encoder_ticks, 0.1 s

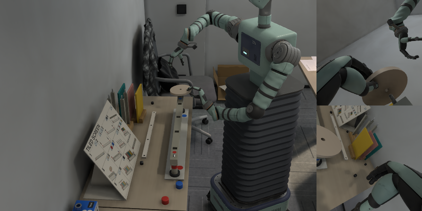R joints -10 88 3 134 75 -66 63, 362 -360 227, 0 0 -100, 100 8 0, 63, tips 11 -10 103, 15 68 106, 3 63 105. L joints 30 6 -77 68 31 79 -51, 371 -142 157, 70 -71 4, 3 -2 -100, 6, tips 14 -31 104, 18 -49 105, 4 -49 105. Torso joints 330. Base. Camera 1145 1598 1146, -28 -83 -49, -94 34 -4
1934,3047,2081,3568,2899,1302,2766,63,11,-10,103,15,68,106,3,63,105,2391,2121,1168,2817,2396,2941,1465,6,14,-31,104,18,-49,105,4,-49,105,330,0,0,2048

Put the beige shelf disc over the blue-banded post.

1935,3047,2081,3569,2898,1302,2766,63,11,-11,103,15,67,105,3,63,105,2401,2086,1165,2738,2334,3023,1472,0,17,-59,89,16,-28,95,4,-38,99,330,0,0,2048
